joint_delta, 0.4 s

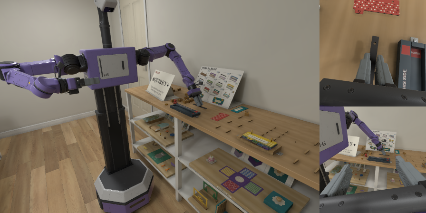R joints 136 89 35 117 150 86 -135, 372 -201 327, -18 98 -7, 95 19 23, 94. L joints 57 109 82 115 58 16 23, 398 523 43, 61 0 -79, 0 -100 0, 15. Torso joints 827. Base. Camera 1279 -391 505, -79 50 -35, 55 83 -5

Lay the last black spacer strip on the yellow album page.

R500498500499502500499500 L502515635583503660481485 B500500500
